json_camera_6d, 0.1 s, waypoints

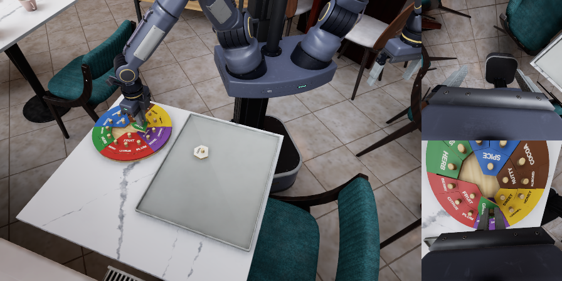R -247 -72 979, 0 63 77, 36 -72 59, 11. L 528 -185 810, 0 64 77, -98 17 -14, 110. Base. Camera 1532, 0 -64 -77
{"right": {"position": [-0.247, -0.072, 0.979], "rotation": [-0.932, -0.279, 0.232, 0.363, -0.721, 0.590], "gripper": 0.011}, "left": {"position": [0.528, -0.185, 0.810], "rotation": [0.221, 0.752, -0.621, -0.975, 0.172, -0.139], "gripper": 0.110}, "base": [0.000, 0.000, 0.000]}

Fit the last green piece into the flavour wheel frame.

{"right": {"position": [-0.291, -0.070, 0.978], "rotation": [-0.779, -0.479, 0.403, 0.626, -0.600, 0.498], "gripper": 0.008}, "left": {"position": [0.528, -0.184, 0.810], "rotation": [0.221, 0.751, -0.622, -0.975, 0.172, -0.139], "gripper": 0.110}, "base": [0.000, 0.000, 0.000]}
